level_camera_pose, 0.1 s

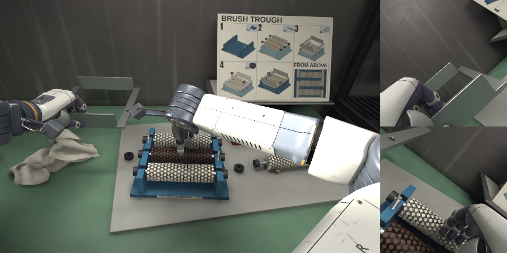R -10 393 497, 0 99 11, 1 -11 99, 50, tips 15 15 124, 21 79 125, 4 80 125, -13 80 122, -27 82 109. L -270 326 492, 12 85 52, -20 53 -82, 1, tips 16 -37 123, 21 -56 125, 6 -52 124, -13 -51 122, -28 -52 109. Base. Camera 507, 2 56 83, 100 -4 0
R497598374500599511501489599050t500500500i500500500m500500500r500500500l500500500 L433581373512585552480553418001t500500500i500500500m500500500r500500500l500500500 B500500500

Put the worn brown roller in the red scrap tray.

R497604374m500499500 L433581373512584553480554418000t503459476i499522490m499512493l501502499
